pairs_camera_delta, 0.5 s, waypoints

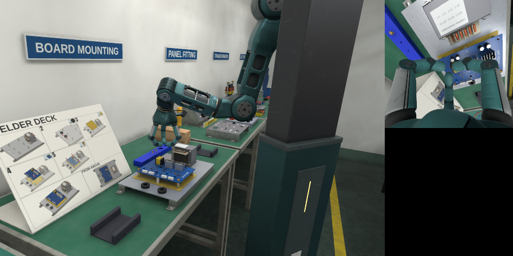R -110 70 1034, -6 96 29, 18 29 -94, 16, tips 0 -17 136, 14 8 137, -14 8 137. Base. Camera 1270, 6 -96 -27

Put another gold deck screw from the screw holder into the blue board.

position x=-48 y=-23 z=+114 rotation rx=-0.6 ry=+3.6 rz=+1.0 grip=+1 thumb thumb_x=+0 thumb_y=+0 thumb_z=+0 index index_x=+0 index_y=+0 index_z=+0 middle middle_x=+0 middle_y=+0 middle_z=+0
